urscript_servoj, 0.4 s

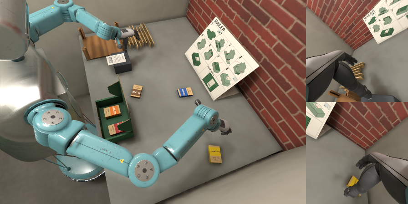R joints 76 61 -59 73 50 -70 48, 615 -528 910, 0 0 -100, 81 -59 0, 78, tips 15 0 125, 21 93 125, 4 93 125. L joints 92 33 -86 111 32 -91 88, 590 136 950, 25 6 -97, -95 -21 -25, 96, tips 15 8 124, 21 -103 125, 4 -102 125. Torso joints 244. Base. Camera 208 -550 1617, 33 38 -87, 81 -59 5
servoj([1.3284, 1.0647, -1.0332, 1.2794, 0.8652, -1.2138, 0.8419]) # right
rq_move(48) # right
set_thumb([0.015, 0.000, 0.125]) # right
set_index([0.021, 0.093, 0.125]) # right
set_middle([0.004, 0.093, 0.125]) # right
servoj([1.6120, 0.5840, -1.5009, 1.9379, 0.5559, -1.5874, 1.5367]) # left
rq_move(1) # left
set_thumb([0.015, 0.008, 0.124]) # left
set_index([0.021, -0.103, 0.125]) # left
set_middle([0.004, -0.102, 0.125]) # left
set_torso([0.244])
set_base([0.000, 0.000, 0.0000])

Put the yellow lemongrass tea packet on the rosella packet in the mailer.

servoj([1.2353, 1.1091, -1.0045, 1.0875, 0.9214, -1.0297, 0.7138]) # right
rq_move(47) # right
rq_move(0) # left
set_thumb([0.015, 0.009, 0.124]) # left
set_base([0.000, 0.000, 0.0001])
